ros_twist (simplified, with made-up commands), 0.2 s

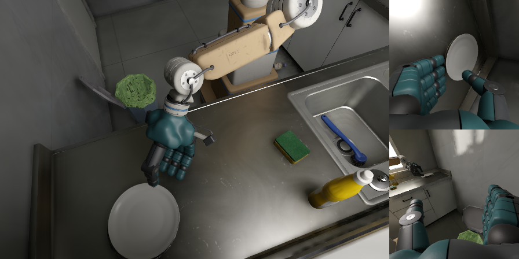R 598 -353 172, 50 85 -16, 83 -52 -18, 156, tips 0 -96 181, 43 93 184, 14 93 184, -14 93 184, -43 93 184. L 620 674 111, 46 45 -77, 55 53 64, 43, tips 0 34 180, 43 -35 183, 14 -35 183, -14 -35 183, -43 -35 183. Camera 563 903 673, -11 -49 -86, -95 32 -7

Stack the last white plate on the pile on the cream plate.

right_twist: {linear: {x: -0.002, y: 0.000, z: 0.001}, angular: {x: 0.00, y: 0.00, z: 0.00}}
right_gripper: {position: 0.156}
right_thumb: {thumb_x: 0.000, thumb_y: 0.000, thumb_z: 0.000}
right_index: {index_x: 0.000, index_y: 0.000, index_z: 0.000}
right_middle: {middle_x: 0.000, middle_y: 0.000, middle_z: 0.000}
right_ring: {ring_x: 0.000, ring_y: 0.000, ring_z: 0.000}
right_little: {little_x: 0.000, little_y: 0.000, little_z: 0.000}
left_twist: {linear: {x: -0.094, y: -0.090, z: 0.127}, angular: {x: -0.21, y: 0.19, z: 0.00}}
left_gripper: {position: 0.050}
left_thumb: {thumb_x: 0.000, thumb_y: 0.000, thumb_z: 0.000}
left_index: {index_x: 0.000, index_y: 0.000, index_z: 0.000}
left_middle: {middle_x: 0.000, middle_y: 0.000, middle_z: 0.000}
left_ring: {ring_x: 0.000, ring_y: 0.000, ring_z: 0.000}
left_little: {little_x: 0.000, little_y: 0.000, little_z: 0.000}
